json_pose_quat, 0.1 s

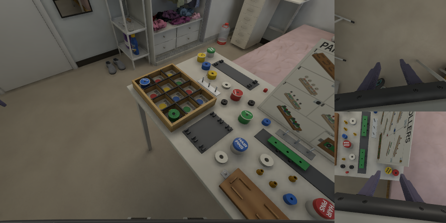R 239 -734 273, 16 11 -98, 54 -84 0, 62. L 473 629 93, 0 0 -100, 90 -43 0, 62. Base. Head 0 52. Camera 145 0 505, 62 0 -79, 0 -100 0
{"right": {"position": [0.239, -0.734, 0.273], "rotation": [0.028, -0.954, -0.283, -0.094], "gripper": 0.062}, "left": {"position": [0.473, 0.629, 0.093], "rotation": [0.000, -0.844, -0.536, 0.000], "gripper": 0.062}, "base": [0.000, 0.000, 0.000], "head": [0.001, 0.907]}

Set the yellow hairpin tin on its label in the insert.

{"right": {"position": [0.240, -0.735, 0.217], "rotation": [0.027, -0.954, -0.283, -0.091]}}
